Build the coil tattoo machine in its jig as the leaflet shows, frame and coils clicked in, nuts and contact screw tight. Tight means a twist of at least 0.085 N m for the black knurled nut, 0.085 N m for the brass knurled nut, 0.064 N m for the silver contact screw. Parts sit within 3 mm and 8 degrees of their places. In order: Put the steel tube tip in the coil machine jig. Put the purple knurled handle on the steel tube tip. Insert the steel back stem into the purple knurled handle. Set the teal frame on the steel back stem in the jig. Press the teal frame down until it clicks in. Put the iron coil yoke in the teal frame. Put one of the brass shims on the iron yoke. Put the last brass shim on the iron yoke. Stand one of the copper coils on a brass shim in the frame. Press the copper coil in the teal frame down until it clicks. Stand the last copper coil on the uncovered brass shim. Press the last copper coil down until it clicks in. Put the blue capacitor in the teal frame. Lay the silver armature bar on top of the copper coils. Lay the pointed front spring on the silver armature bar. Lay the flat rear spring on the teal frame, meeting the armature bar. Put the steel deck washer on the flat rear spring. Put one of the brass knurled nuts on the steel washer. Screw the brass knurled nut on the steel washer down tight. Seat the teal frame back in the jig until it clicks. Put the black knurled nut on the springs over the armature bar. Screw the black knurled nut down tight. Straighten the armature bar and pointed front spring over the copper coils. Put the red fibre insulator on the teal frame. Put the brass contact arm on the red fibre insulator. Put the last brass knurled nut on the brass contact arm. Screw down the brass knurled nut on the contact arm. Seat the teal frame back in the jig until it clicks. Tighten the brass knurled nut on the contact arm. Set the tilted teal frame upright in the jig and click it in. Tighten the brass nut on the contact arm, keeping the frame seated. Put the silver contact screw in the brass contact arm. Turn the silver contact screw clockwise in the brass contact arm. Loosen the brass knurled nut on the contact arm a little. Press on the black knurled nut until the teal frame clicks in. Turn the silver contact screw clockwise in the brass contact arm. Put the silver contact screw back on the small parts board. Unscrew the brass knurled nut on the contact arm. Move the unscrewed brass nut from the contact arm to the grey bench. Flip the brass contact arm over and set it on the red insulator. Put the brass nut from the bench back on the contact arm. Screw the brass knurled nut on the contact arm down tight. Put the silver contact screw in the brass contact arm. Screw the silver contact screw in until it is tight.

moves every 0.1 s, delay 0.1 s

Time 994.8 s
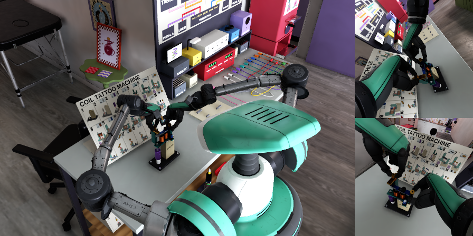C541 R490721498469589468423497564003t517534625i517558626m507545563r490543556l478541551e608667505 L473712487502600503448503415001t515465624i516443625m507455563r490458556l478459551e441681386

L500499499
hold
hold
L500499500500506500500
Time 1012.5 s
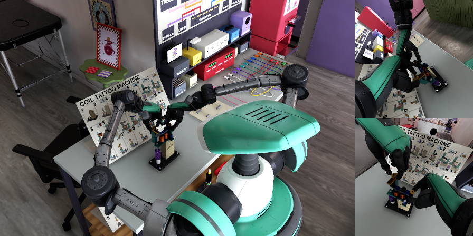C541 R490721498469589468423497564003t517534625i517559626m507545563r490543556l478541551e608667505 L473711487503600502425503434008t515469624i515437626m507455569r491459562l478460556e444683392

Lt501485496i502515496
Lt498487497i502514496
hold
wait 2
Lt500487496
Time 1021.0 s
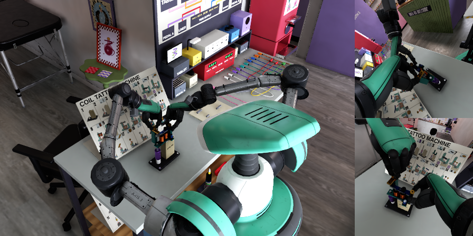C541 R490721498469589467423497564003t517534625i517558626m507545563r490543556l478541551e608667505 L473711487503600501407503462000t519463623i516442626m507455563r490457556l478458551e449684400

hold
hold
L500500500500506500500t501463479i510542473
L500500500500511500500
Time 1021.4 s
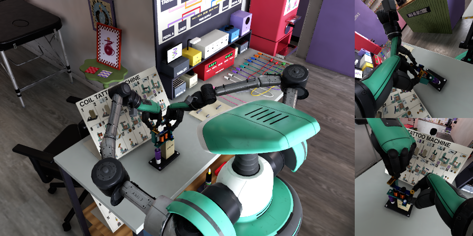C541 R490721498469589468423497564003t517534625i517559626m507545563r490543556l478541551e608667505 L473711487504600501406504465000t519463623i516442626m507455563r490457556l478458551e450684401

L500499500500509500500
hold
hold
L500500499500507501500e506495507
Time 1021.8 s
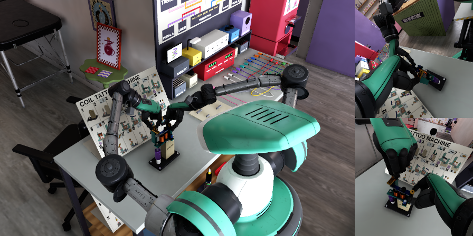C541 R490721498469589468423497564003t517534625i517559626m507545563r490543556l478541551e608667505 L473711487504600501404504473000t519463623i516442626m507455563r490457556l478458551e451684404

L501500500500512501500t499463479i509542473
L501499500500510500500
hold
hold
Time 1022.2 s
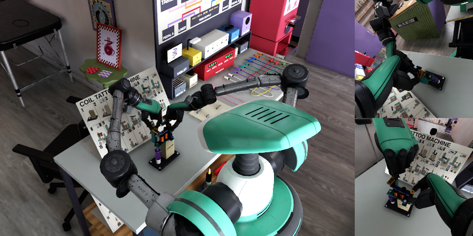C541 R490721498469589467423497564003t517534625i517559626m507545563r490543556l478541551e608667505 L473711487504600501401504484000t520463623i516442626m507455563r490457556l478458551e454682407

L500500500500506501500t497463479i509542472
L500500500500511501500
L500500500500509500500
L500500500500504500500
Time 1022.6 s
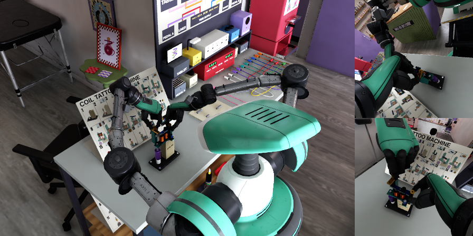C541 R490721498469589468423497564003t517534625i517559626m507545563r490543556l478541551e608667505 L473711488504600501400504493000t520463623i516442625m507455563r490457556l478458551e458681410

hold
hold
Lt496480492i504524490
Lt500501500i500501500
Li499499500
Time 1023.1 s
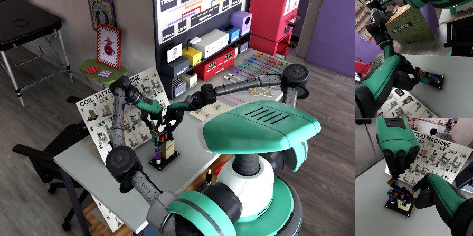C541 R490721498469589468423497564003t517534625i517559626m507545563r490543556l478541551e608667505 L473711488504600500400504494000t520463623i516442626m507455563r490457556l478458551e458681410

L500500499t500501500i499499500
Lt499501499i500498499
Lt499502499i500498499
Lt497505500i499496499m500500502r500500503l501502502
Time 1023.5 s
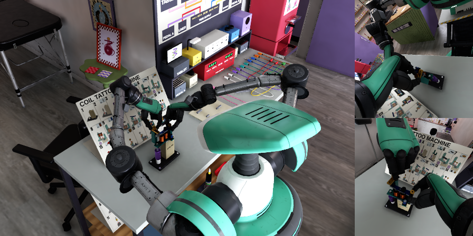C541 R490721498469589468423497564003t517534625i517559626m507545563r490543556l478541551e608667505 L473711488503600500400503494004t521466624i516439626m507455563r490457556l478458551e458681410

Lt496505501m500501507r500501504l500501503
Lt496503501m500500505r500502507l501502505
Lm500500503l500500504
Li500501500m500501504r500500504l500500502
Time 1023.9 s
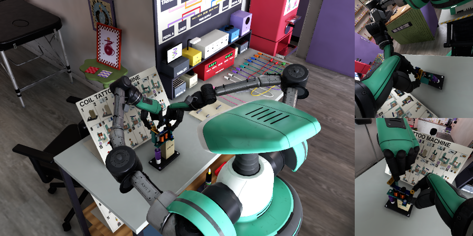C541 R490721498469589468423497564003t517534625i517559626m507545563r490543556l478541551e608667505 L473712488503600500400503494010t517471624i515435625m507456568r490459560l478460554e458681410

Lt499500500r500500502l500500502
Lm499501504r500500502
hold
Lm500499502r500500502l500500501
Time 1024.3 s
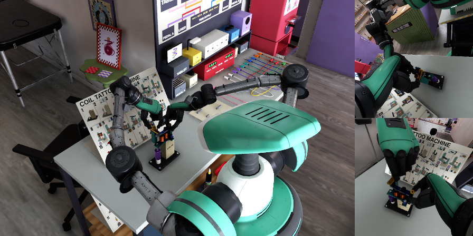C541 R490721498469589468423497564003t517534625i517559626m507545563r490543556l478541551e608667505 L473711488503600500400503494010t515471624i515436625m506457574r490459566l478460558e458681410

Lr500501501
Lm500499501
Ll501500501
Ll501501501
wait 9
L500499499500493500500t500501500i500499500
L500499499500485500500t499500500
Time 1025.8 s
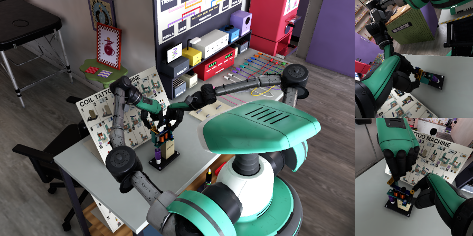C541 R490721498469589468423497564003t517534625i517559626m507545563r490543556l478541551e608667505 L473711488503600500400503494010t515471624i515436625m506456574r490460566l479461559e458681410

L499499498500481500500
L500499498500481500500e482500479
L500499499500481500500
L500499499500481500500
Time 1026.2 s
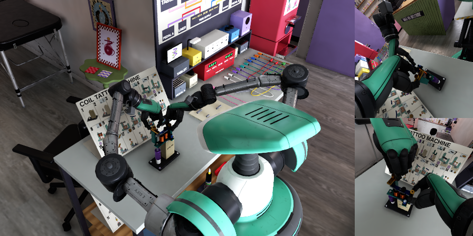C541 R490721498469589468423496564003t517534625i517558626m507545563r490543556l478541551e608667505 L473712487503600501405503469010t515471624i515435625m506456574r490460566l479461559e451683404

L500499499501481499500
L500500498501481499500
L500500498500481500500
L500499499500481500500
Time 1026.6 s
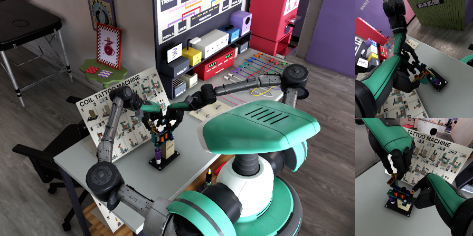C541 R490721498469589468423496564003t517534625i517559626m507545563r490543556l478541551e608667505 L473712487503600502417503445010t515471624i515435625m506456574r490460566l479461559e446683396

L500499499500481500500
L500499498501481500500
L500499498501481500500e493492484
L501499499500482500500
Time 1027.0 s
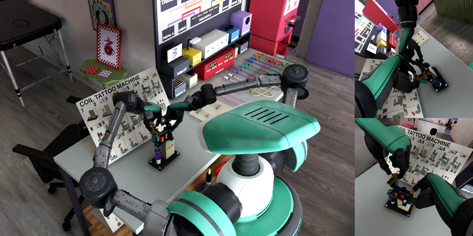C541 R490721498469589467423497564003t517534625i517559626m507545563r490543556l478541551e608667505 L473711487502600503435503425010t515471624i515435625m506456574r490460566l479461559e443682390

L501500499500488500500
hold
hold
L499499499
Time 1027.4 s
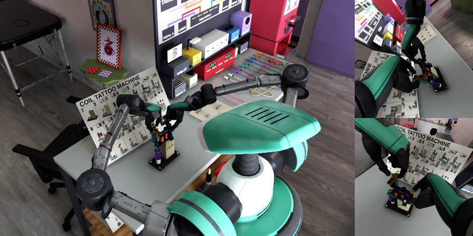C541 R490721498469589468423497564003t517534625i517559626m507545563r490543556l478541551e608667505 L473712487501600503446503416010t515471624i515435625m506456574r490460566l479461559e441680386

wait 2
Lt501498500i500501500
Lt500496500i500504500
hold
Lt500497500i500504500
Lt500497500i500504500
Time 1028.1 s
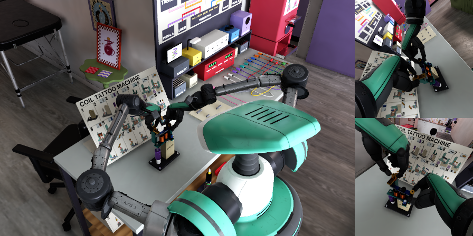C541 R490721498469589468423497564003t517534625i517559626m507545563r490543556l478541551e608667505 L473711487501600503446503416005t515467624i515438625m506456574r490460566l479461559e441680386

Lt500497500i500504500
Lt500497500i500499500
Lt501498499i501503499
Lt501494498i501508497m500500497r500499498l500499498
Lt501493498i501510497r500500497l501500497
Lm500500497r500500497l501500497
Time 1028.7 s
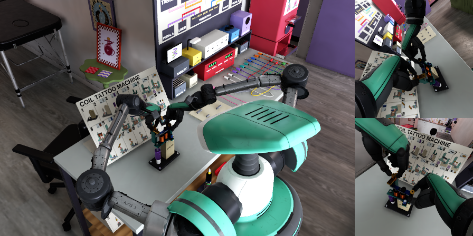C541 R490721498469589468423497564003t517534625i517559626m507545563r490543556l478541551e608667505 L473711487501600503446503416002t515465624i516440625m506456573r490460565l479460558e441680386

Li501508498m500500497r500500497l501500498
Lm500500497r500500497l500500498
Lm500500497r500500497l500500498
Lm500500497r500500497l500500498
